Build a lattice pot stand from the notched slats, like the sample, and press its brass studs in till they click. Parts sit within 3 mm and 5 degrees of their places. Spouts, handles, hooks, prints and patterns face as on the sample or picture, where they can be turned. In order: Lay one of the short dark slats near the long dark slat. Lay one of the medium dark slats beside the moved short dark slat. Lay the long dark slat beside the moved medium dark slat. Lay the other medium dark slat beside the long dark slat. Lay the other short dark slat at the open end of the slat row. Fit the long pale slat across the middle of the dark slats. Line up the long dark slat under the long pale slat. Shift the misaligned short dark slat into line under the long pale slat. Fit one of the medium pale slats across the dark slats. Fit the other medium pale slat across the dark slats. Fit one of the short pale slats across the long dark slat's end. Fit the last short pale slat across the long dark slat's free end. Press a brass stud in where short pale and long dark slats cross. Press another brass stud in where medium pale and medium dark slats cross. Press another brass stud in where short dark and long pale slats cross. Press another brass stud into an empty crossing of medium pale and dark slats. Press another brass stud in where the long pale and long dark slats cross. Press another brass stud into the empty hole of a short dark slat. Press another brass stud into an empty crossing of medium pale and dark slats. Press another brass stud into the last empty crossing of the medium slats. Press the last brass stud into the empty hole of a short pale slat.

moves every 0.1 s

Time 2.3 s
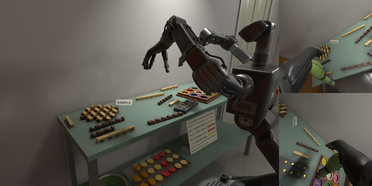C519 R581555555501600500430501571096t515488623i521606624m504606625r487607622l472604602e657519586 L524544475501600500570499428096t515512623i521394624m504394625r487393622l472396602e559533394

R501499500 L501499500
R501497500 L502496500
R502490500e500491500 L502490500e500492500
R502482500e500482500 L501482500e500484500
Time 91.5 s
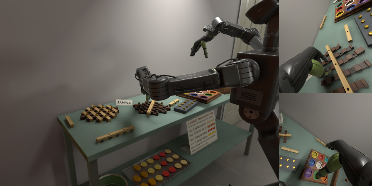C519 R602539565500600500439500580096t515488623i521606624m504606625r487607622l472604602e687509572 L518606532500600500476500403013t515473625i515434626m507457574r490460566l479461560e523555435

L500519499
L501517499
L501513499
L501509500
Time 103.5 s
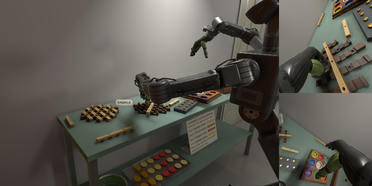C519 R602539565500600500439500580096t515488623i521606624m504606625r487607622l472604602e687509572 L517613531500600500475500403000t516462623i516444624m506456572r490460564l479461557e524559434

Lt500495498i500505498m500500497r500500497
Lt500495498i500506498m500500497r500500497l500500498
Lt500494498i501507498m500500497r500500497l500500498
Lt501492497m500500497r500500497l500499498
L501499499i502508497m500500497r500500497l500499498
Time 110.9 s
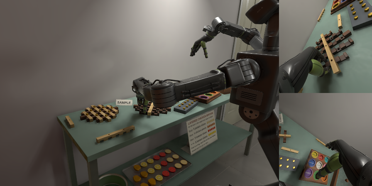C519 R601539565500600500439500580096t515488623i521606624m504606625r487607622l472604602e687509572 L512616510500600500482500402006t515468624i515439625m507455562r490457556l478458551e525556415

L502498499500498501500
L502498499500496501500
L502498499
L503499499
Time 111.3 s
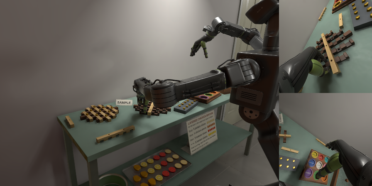C519 R601539565500600500439500580096t515488623i521606624m504606625r487607622l472604602e687509572 L513615510500600500485500401006t515468624i515439625m507455562r490457556l478458551e526555414

L504499499
L504499499
hold
hold
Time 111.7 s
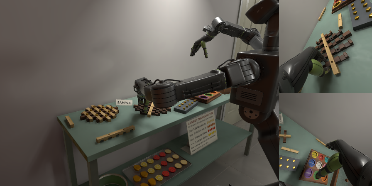C519 R601539565500600500439500580096t515488623i521606624m504606625r487607622l472604602e687509572 L514616510500600500485500401006t515468624i515439625m507455562r490457556l478458551e526555414

hold
Lt501495499i501505499
L502498500t499500500i500501500
Lt500502500i500498500
Lt500504500i500496500
hold
Lm500500501r500501501l500500501
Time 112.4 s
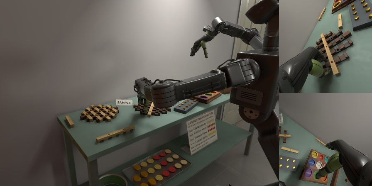C519 R601539565500600500439500580096t515488623i521606624m504606625r487607622l472604602e687509572 L514615510500600500485500401012t514472624i516435626m507455562r490457556l478458551e526555414

Lm500501505r500502504
Lm500502507r500501503l501502505
L501496500m500501507r500501506l500501503
L501491500l501502504
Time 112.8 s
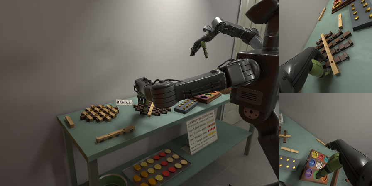C519 R601539565500600500439500580096t515488623i521606624m504606625r487607622l472604602e687509572 L514615510500600500485500401012t514472624i516434626m507457569r490459560l478460555e526555414

L501484499i499500500m500499504r500500502l501502503
L502477499m500500502r500500502l501501503e498489500
L498474494500498500500t501503500i500497500m500500502r500500502e499487495
L491475484500494500500m500500502
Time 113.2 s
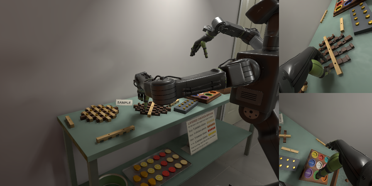C519 R601539565500600500439500580096t515488623i521606624m504606625r487607622l472604602e687509572 L514608509500600500485500401012t515473624i515434626m507457572r490459564l479461558e525551412

L483479472500490500500r500500502l500500501
L477483463500487500500t500501500r500501501
L474488458500486500500r500501501
L472491457500485500500
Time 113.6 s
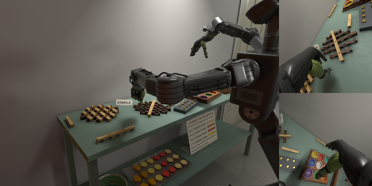C519 R601539565500600500439500580096t515488623i521606624m504606625r487607622l472604602e687509572 L503600494500600500504500400016t515475624i515431626m507456574r490460566l479461559e529546399

L472494457500485500500
L473496457500485500500
L473497457500485500500
L473499456500485500500
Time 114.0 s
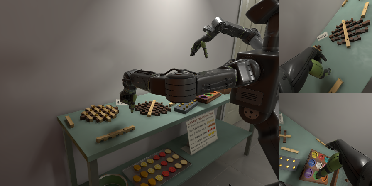C519 R601539565500600500439500580096t515488623i521606624m504606625r487607622l472604602e687509572 L490598475500600500527500404016t515475624i515431626m507456574r490460566l479461559e535540388

L472501456500485500500
L472503457500485500500
L474505459500485500500
L476507462500486500500
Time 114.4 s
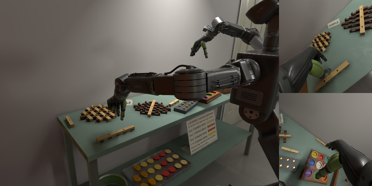C519 R601539565500600500439500580096t515488623i521606624m504606625r487607622l472604602e687509572 L478600457500600500548500412016t515475624i515431626m507456574r490460566l479461559e540536382

L480509468500489501500
L487511478499493501500
L494509487499496500500
L498504495500498500500
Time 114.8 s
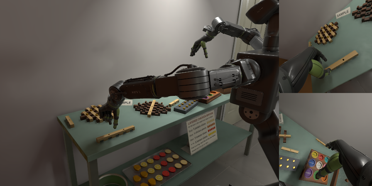C519 R601539565500600500439500580096t515488623i521606624m504606625r487607622l472604602e687509572 L471605446500600500558500419016t515475624i515431626m507456574r490460566l479461559e541535381

hold
hold
hold
hold
L502506501
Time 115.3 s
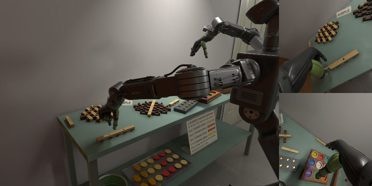C519 R601539565500600500439500580096t515488623i521606624m504606625r487607622l472604602e687509572 L471605446500600500559500419016t515475624i515431626m507456574r490460566l479461559e541535381

L502514501
L502518501
L502517501
L502514500
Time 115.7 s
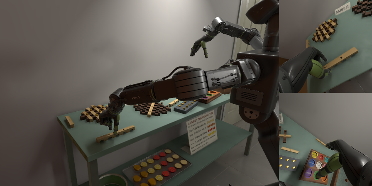C519 R601539565500600500439500580096t515488623i521606624m504606625r487607622l472604602e687509572 L471613446500600500559500419016t515475624i515431626m507456574r490460566l479461559e540537382

L501509499
L501503500
hold
Lt500494500i500507500
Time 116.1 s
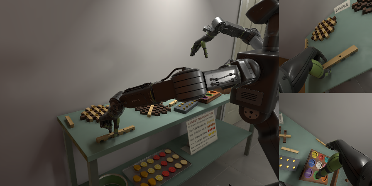C519 R601539565500600500439500580096t515488623i521606624m504606625r487607622l472604602e687509572 L471615446500600500559500419016t515475624i515431626m507456574r490460566l479461559e539537383

Lt500497500i500504500
Lt500493498i500507498m500500499r500500499l500499499
Lt500495500i501506500m499500500r500500501l500499500
Lt499497500i500504500r500500501
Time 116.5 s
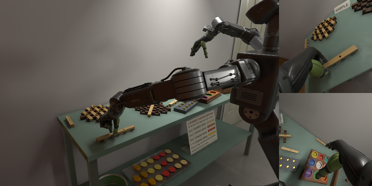C519 R601539565500600500439500580096t515488623i521606624m504606625r487607622l472604602e687509572 L471615446500600500559500419007t515470624i515438625m507456574r490460566l478461559e539537383

Lt500501500i500501500
Lt500496498i500504497m500500498r500500498l501500499
Lt501491497i501508497m500500497r500500497l501500497
Lr500500497
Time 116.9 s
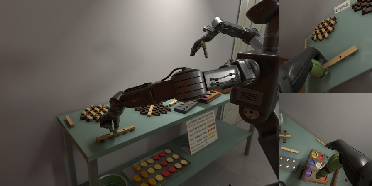C519 R601539565500600500439500580096t515488623i521606624m504606625r487607622l472604602e687509572 L471615446500600500559500419007t515470624i516440625m506456573r490460565l479460559e539537383

Lt501491498m500500497r500500497l500500497
Lt501491498i501508498m500500497r500500497
Lm500500497r500500497l500500498
Lt501491498i501509497m500500497r500500497l501499498
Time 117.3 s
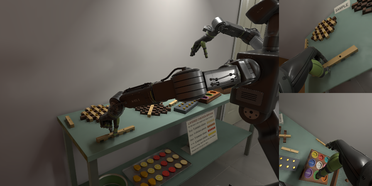C519 R601539565500600500439500580096t515488623i521606624m504606625r487607622l472604602e687509572 L471615446500600500559500419006t515469624i516440625m506456569r490460561l479460555e539537383

hold
L501495500m500500497r500499497l500499498
L502490500
L502483500m500500497l500499498
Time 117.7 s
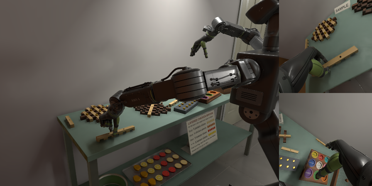C519 R601539565500600500439500580096t515488623i521606624m504606625r487607622l472604602e687509572 L471614446500600500559500419006t515469624i516440625m506456566r490459558l479459552e539537383

L503477501m500500497r499499499l500499499
L507475511500497500500
L513477523500493500500
L519482535500490500500m500499500r500499499
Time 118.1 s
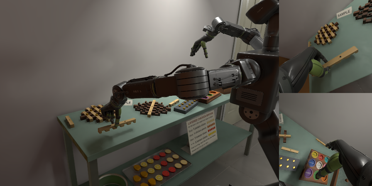C519 R601539565500600500439500580096t515488623i521606624m504606625r487607622l472604602e687509572 L474604451500600500563500422006t515469624i516440625m506456563r490459557l478458551e541535381

L524487543500489499500
L525491546500488499500
L524492546501487500500
L524494546501487500500
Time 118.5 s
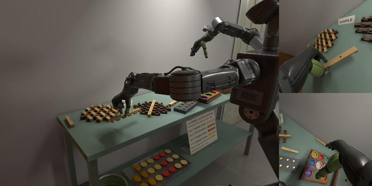C519 R601539565500600500439500580096t515488623i521606624m504606625r487607622l472604602e687509572 L484600471501600500575500434006t515469624i516440625m506455563r490458556l478458551e536539387

L525495546501487500500
L526497547501487500500e481518535
L525499547501487500500e482518540
L525500547501488500500e483519548
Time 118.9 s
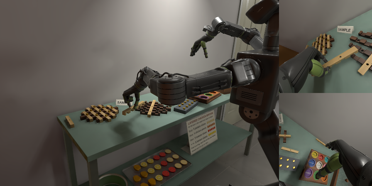C519 R601539565500600500439500580096t515488623i521606624m504606625r487607622l472604602e687509572 L494599491501600502586500450006t515469624i516440625m506455563r490458556l478458551e528547401

L526502546500488500500e486520550
L526503546500488500500e489518554
L525505545501488500500
L523508542500489500500
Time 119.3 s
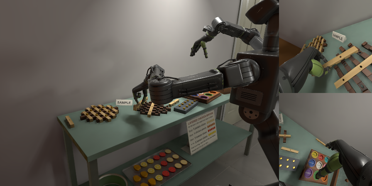C519 R601540565500600500439500580096t515488623i521606624m504606625r487607622l472604602e687509572 L504601509501600502593500464006t515469624i516440625m506455563r490458556l478458551e524555424

L521509538500490500500
L516511528501492500500
L511512517501495500500
L506508507500498500500
